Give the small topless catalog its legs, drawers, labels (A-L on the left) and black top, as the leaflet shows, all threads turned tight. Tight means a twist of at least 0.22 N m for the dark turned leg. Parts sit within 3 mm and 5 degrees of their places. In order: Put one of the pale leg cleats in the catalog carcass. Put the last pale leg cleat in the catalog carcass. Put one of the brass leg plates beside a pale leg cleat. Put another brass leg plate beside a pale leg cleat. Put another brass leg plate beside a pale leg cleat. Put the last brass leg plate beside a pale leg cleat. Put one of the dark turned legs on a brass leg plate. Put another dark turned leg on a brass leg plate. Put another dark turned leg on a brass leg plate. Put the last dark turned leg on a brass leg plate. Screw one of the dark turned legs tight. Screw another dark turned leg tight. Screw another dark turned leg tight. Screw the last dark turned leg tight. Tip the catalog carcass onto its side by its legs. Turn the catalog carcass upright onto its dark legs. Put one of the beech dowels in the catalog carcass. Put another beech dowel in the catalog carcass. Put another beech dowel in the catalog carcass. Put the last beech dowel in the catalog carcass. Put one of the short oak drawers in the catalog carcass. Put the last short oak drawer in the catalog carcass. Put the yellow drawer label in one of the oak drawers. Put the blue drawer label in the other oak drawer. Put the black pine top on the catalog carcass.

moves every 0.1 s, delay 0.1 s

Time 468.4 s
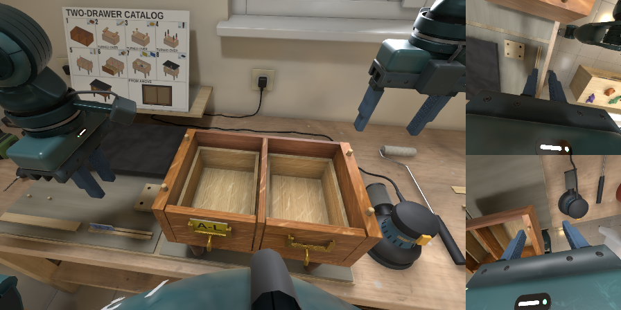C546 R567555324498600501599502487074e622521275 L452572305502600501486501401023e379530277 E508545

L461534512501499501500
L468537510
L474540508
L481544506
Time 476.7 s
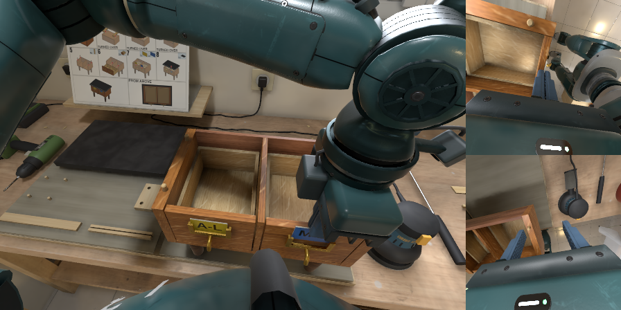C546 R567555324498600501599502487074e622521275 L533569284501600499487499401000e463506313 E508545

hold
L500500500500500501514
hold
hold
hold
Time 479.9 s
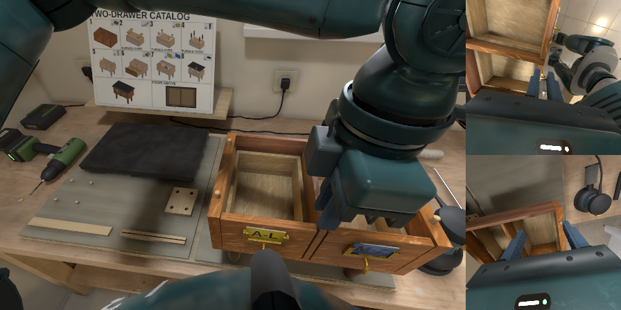C546 R567555324498600501599502487074e622521275 L533560284500600499487499401015e462502311 E508545

L500500500 B501539500
B501539500
B501539500
B500538500
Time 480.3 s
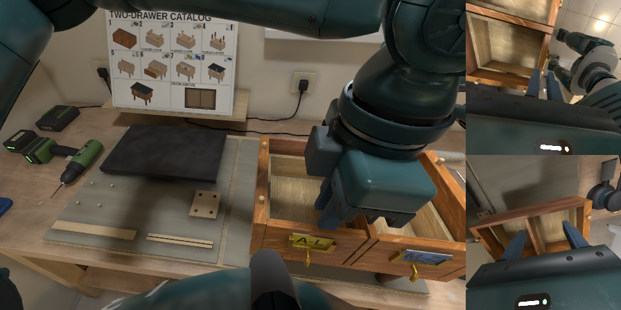C545 R567555324498600501599502487074e620521276 L533560284500600499487499401015e461502311 E508545

B500537500
B501536500
B501535500
B501533500
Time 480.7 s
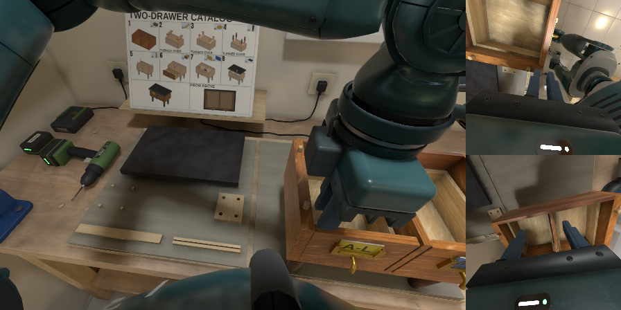C545 R567555324498600501599502487074e622521276 L533560284500600499487499401015e463502311 E508545

B500531500
B500528499
B500524499
B501520500
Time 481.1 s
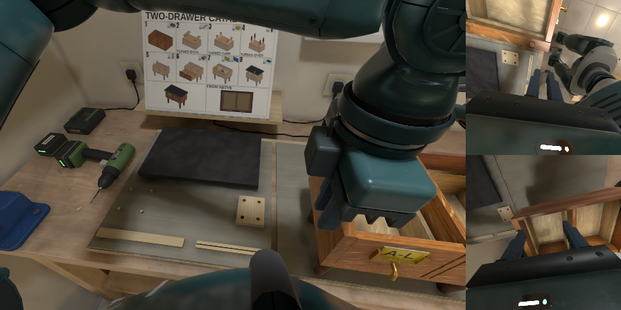C546 R567555324499600501599502487074e622521275 L533560284500600499487499401015e463502311 E508545

B501517501
B500513500
B500509500
B500505500
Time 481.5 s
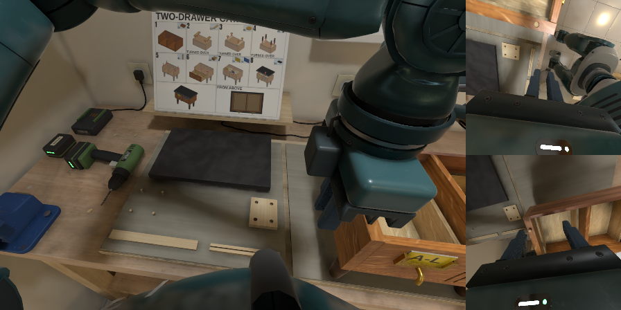C546 R567555324499600501599502487074e622521275 L533560284500600499487499401015e463502311 E508545

hold
hold
hold
hold
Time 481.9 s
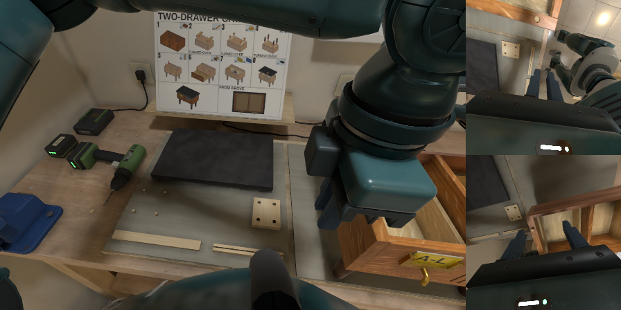C546 R567555324498600501599502487074e622521275 L533560284500600499487499401015e463502311 E508545

hold
E494500
E472500
E444500
E422500
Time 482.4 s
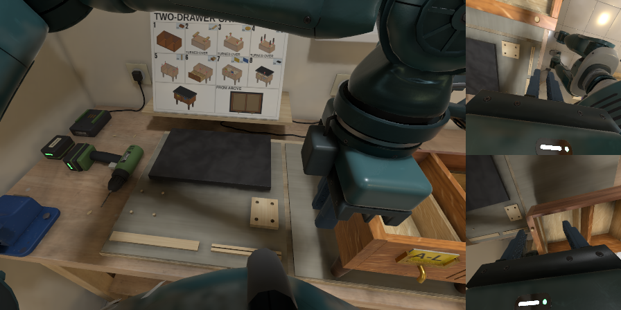C546 R566555325498600501599502488074e621521277 L532560285500600499488499401015e462502311 E507545

E421500
E442500
hold
hold
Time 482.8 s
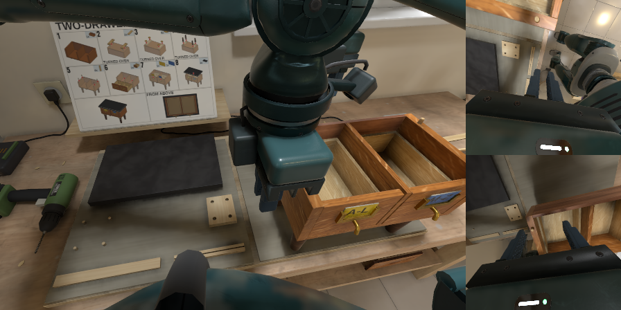C546 R536555339498600501598502518074e603521309 L516560290500600499518499402015e440502294 E490545

hold
hold
hold
hold
R495504504501495500506 L493503503500500500540
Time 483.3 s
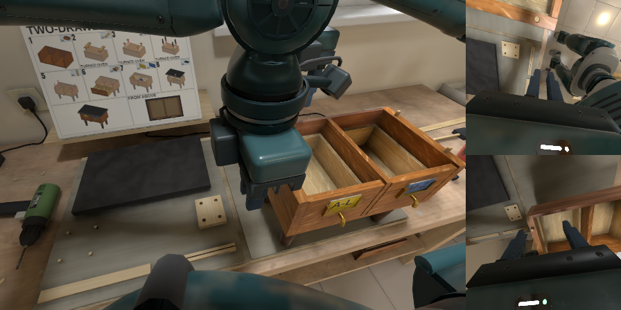C546 R528555341498600501597502525074e597521316 L511560291500600499525499403015e436502289 E486545

R490509508501489500500 L484507507500500499540
R486513510502485501500 L472513513500500498540
R484515512502483501500 L462517518501500497540
R483516513502482501500 L457519520501500497540
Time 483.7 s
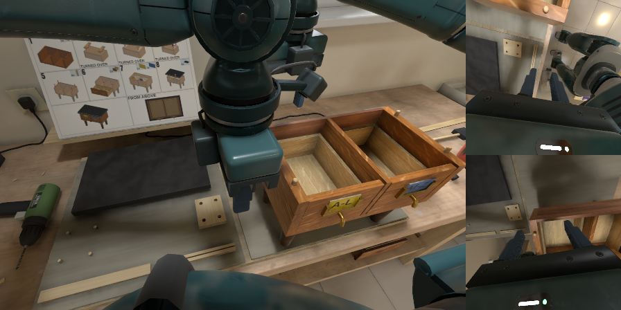C546 R525558343498600502594501535080e594522318 L507562293501600499525499403029e429505289 E486545

R483516513502482501500 L454520520501500498538
R483515512503482502500 L454521520501500498500e457517484
R484515512502483502500 L455521520501500497500
R484515512502483502500 L455520521501500497500
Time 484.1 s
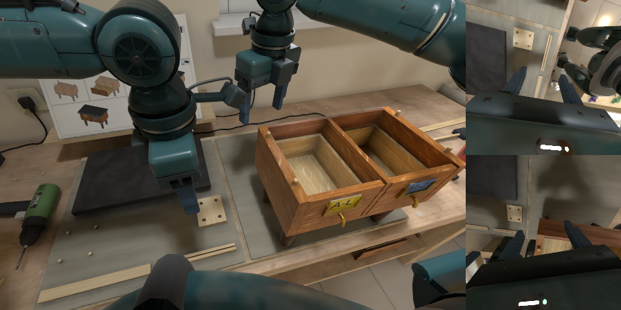C546 R518564348496600504581501558080e589526321 L488570301505600501525499403065e410513284 E486545

R483515513502482502500 L454520521501500498500
R483515512502482502500e488504505 L454520521501500498500
R483515512502482502500 L455520521501500497500
R483515512502482502500 L455520521
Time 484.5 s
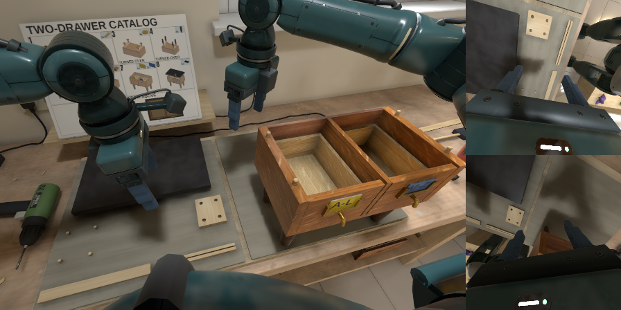C546 R511571354492599506563501578080e584529323 L469579310510600502525500403080e394522275 E486545

R483516512501482502500 L455520521501500498500e481513480
R484516512501482502500 L455520521501500497500
R483516512501482503500 L454520521501499497500
R483516512501482503500 L454520521501499497500
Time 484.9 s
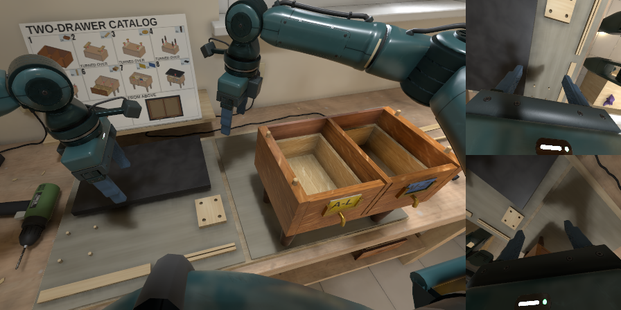C546 R503578359487599505537500593080e578532325 L447588320514599504525500403080e385529266 E486545

R483518512501483503500 L455520521501500498500
R483519511501483502500 L455521521501500498500
R483521511501482502500 L455521521501500497500e497510496
R483524512501482503500 L455520520501500497500e498510499
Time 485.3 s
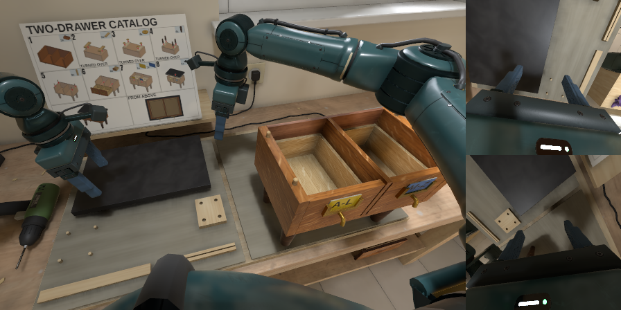C546 R495586364483598503512499599080e571537327 L427597329518598505525500403080e381535261 E486545

R484529511500482503500 L455520521501500498500e502510503
R485535510500483502500 L455520521501500498500e505512508
R486538510500485502500 L456520521501500498500e507511509
R490537507500490502500 L461518518501500498500
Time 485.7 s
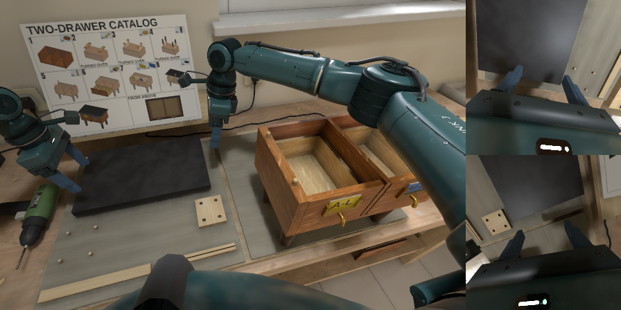C546 R489599369480598498486499599080e562544328 L408607338522597506525500403080e382540262 E486545

R494532504500494501500 L468514515501500498500
R498520502 L480508510
R499510500501499500500 L490504505501500500500
R500503500 L496501502
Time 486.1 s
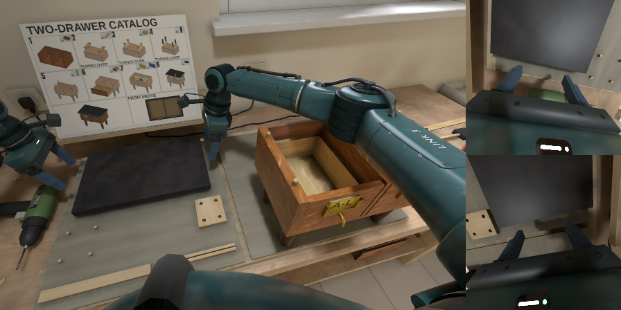C546 R486612371479598496475499597080e556551327 L394613344525597506525500403080e386545267 E486545

R500502500500500500500 L498500501
hold
R500500500
hold
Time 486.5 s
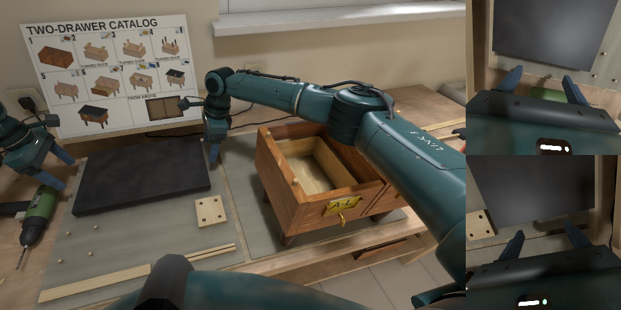C546 R486613371479598496475498597080e556552327 L393613345525597507525500403080e386545268 E486545

hold
hold
Re500496501
Re500489502
Re498482503
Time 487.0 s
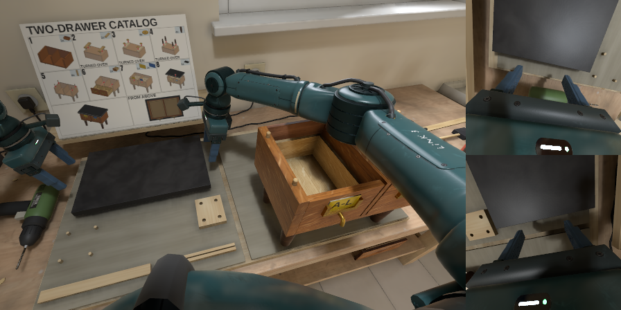C546 R486613371479598496475499597080e556551327 L393613345525597507525500403080e386545268 E486545

Re497477502
R500500500e495479502
R501501500e495479501
Re494480501
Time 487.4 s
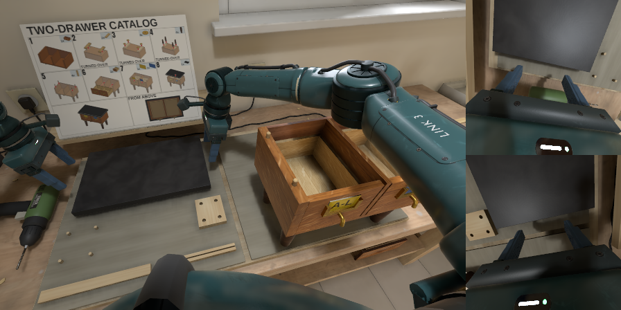C546 R486613371479598496475498597080e555542328 L393613345525597507525500403080e386545268 E486545

Re492479499 Le500498499
Re490482499
R501500500e491482498
Re488482498
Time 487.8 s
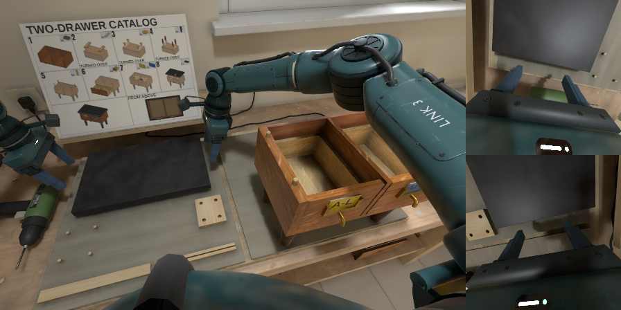C546 R485613371478598496475498597080e551534328 L393613345525597507525500403080e386545268 E486545

Re487483497
Re487485496
hold
L500500500
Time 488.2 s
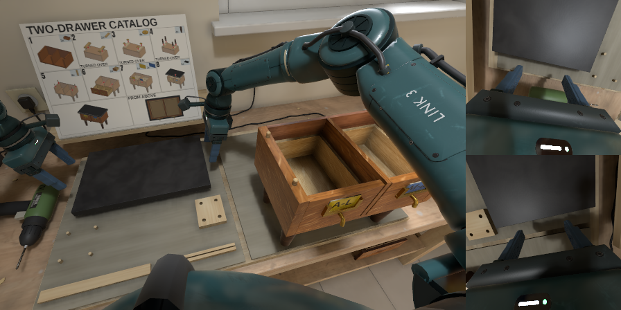C546 R486613371478598497474498597080e546527326 L393613345525597507525500403080e386545268 E486545

hold
hold
R500506500 L500506500
R500512500 L501513500
R499518500e501517502 L502518501
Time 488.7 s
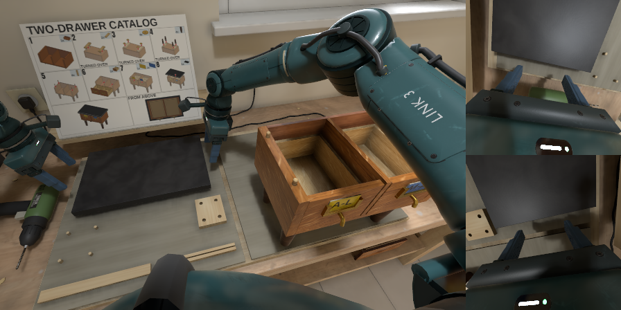C545 R486614371479598496475498597080e546527326 L393615345525597507525500403080e386545268 E486545

R498520500e501520502 L503520501
R499520500e502520501 L502520501
R499518500e501519501 L501519500
R498513499e501515501 L502514500
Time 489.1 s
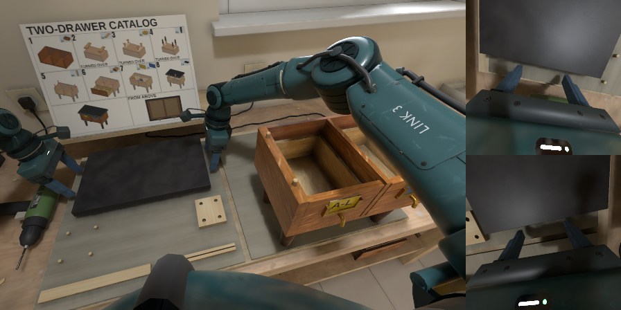C546 R485622371479598496475498597080e546535327 L394622345525597507525500403080e388549269 E486545

R496508499e499510500 L504509501e502504500
R495503499e497507500 L505504501
R494501498e499505499 L506501502
R494500498 L506500502
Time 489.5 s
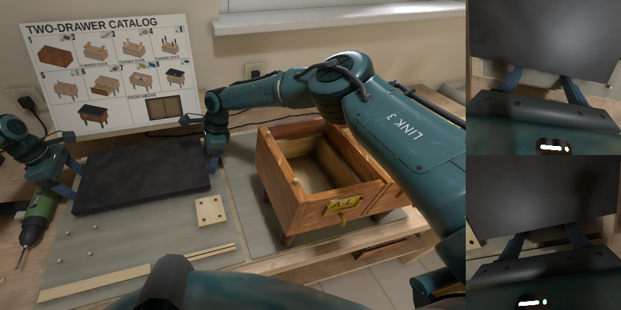C546 R484625371479598496475498597080e545540327 L395626346525597507525500403080e389551270 E486545

R495501499 L505500501
R495500499 L504500501500500499500
R495500498
hold
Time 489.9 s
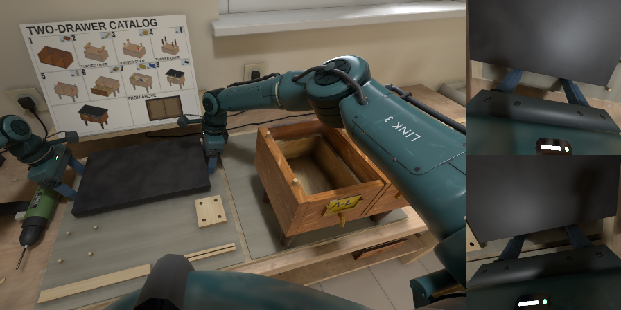C546 R483626371479598497475498597080e545541327 L396627346525597507526500403080e389551271 E486545

hold
R495491498 L504491501
R495481498 L504480501
R497467498 L505466502
R499457497 L507457501
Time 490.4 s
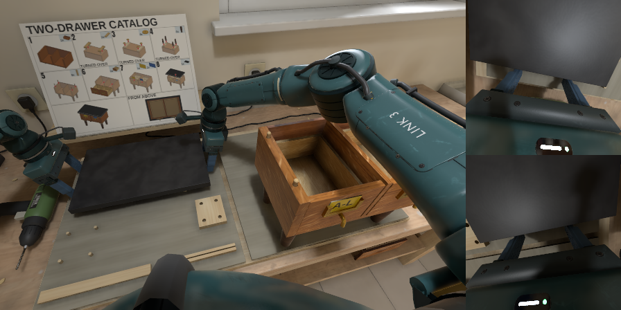C546 R483621370480598496475498597080e546539326 L396622345525597506526500403080e389550270 E486545

R502449497 L510449500
R504444496e516465498 L513444499e492474493
R507442496e516464496 L516442499e496472494
R509442495e517466494 L518442498
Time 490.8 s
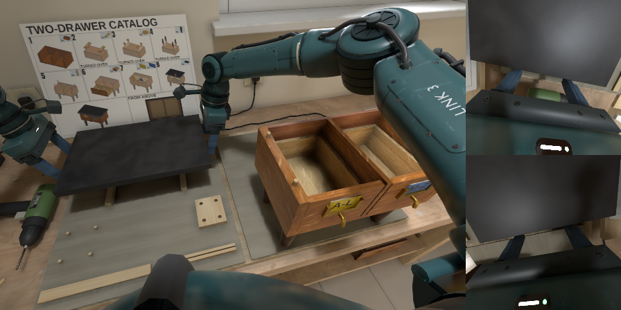C546 R486601370480598497475498597080e552527327 L399602345525597507526500403080e385541267 E486545

R509443494e518469492 L518442498
R510443494e516471492 L518442498
R512443494e517473491 L521443497
R516445493e520474489 L525446496
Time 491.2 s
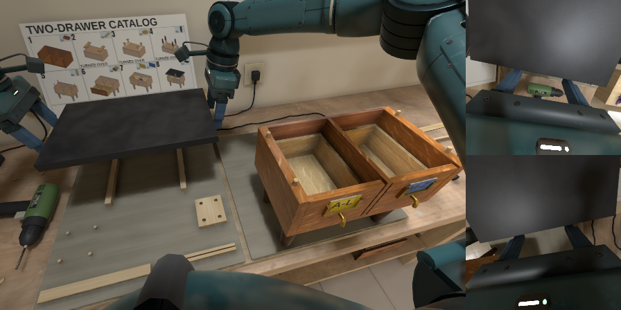C546 R491578368479598497475498597080e559513324 L405578344525597506526500403080e385530265 E486545

R526454490e528477488 L534454493
R536465487e538482486 L544464490
R544478484e546488484 L553477488
R549489483e549494483 L557488487
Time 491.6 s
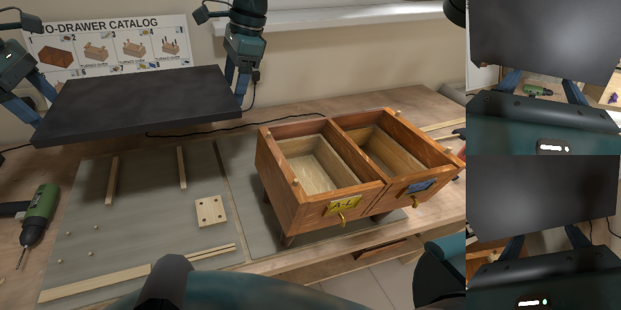C546 R505561365479598497475498597080e571504319 L419562340524597506526500403080e386522265 E486545

R551496483e550499481 L559495486
R551498483e548503479 L559497486
R550498482e546507477 L559498486
R550498482e546514477 L559497486
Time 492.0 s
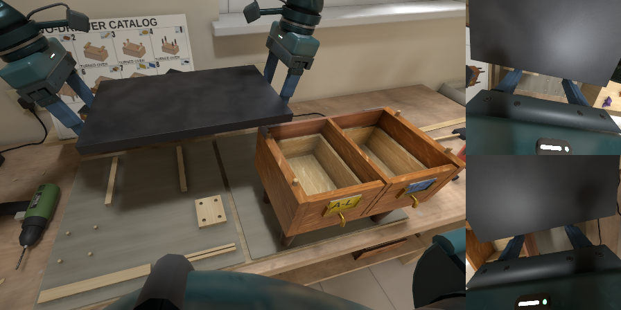C546 R525560360479598497475497597080e592503311 L438561335524597506526500403080e388520267 E486545

R550498482e545520476 L559497486
R551498483 L559498486
R551499483 L559498486
R550498483 L559498486
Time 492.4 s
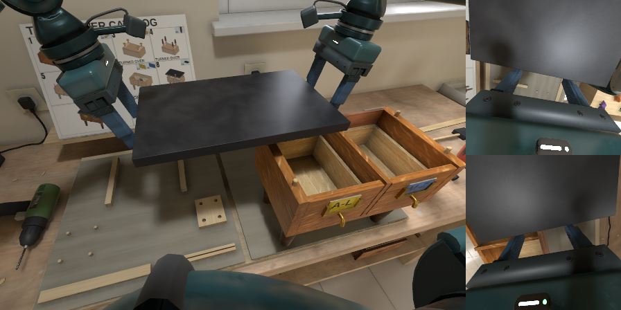C546 R551561353479598497475497597080e611511301 L464561328525597506525499403080e394517273 E486545

R550498482 L558498486e529490520
R550498482 L558498486e532488519
R550499482 L559497485501501498500
R550499483 L559498486
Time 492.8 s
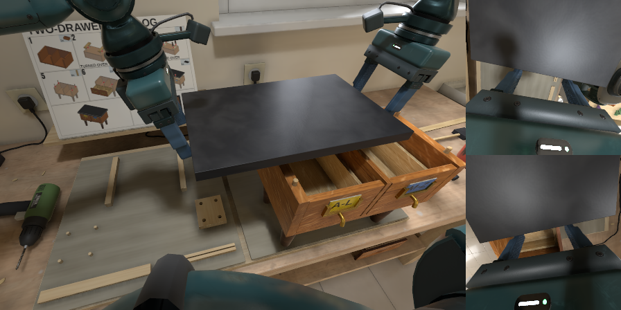C546 R574560347480598497476498597080e624521288 L487561322525597506525499403080e406513281 E486545

R550499484 L558498486
R548501485 L557499487e542490514
R541506489 L550503492e539494512
R532510493 L541508497
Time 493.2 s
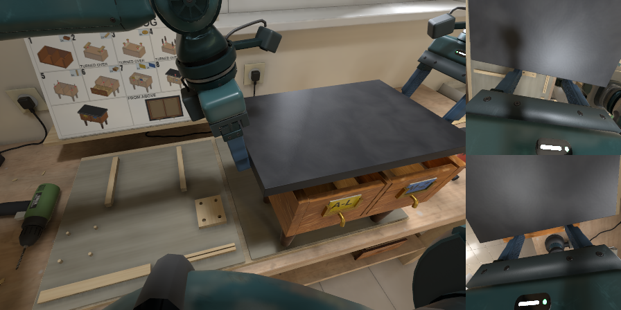C546 R597561341480598497476498597080e631532278 L509562316524597505525499403080e422509289 E486545

R519510498499500501500 L528510501
R509508500 L517508502
R502505500 L510504502
L507500501
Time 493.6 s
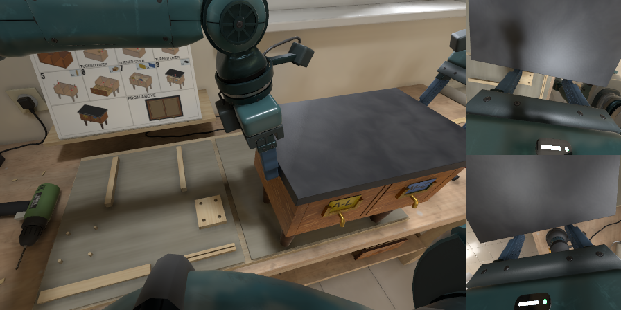C546 R606566341480598497476498597080e633537274 L518566316525597505525499403080e432510292 E486545

hold
R496499499
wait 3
R495501498501499502500 L504501501502500499500
R495504498 L504504501
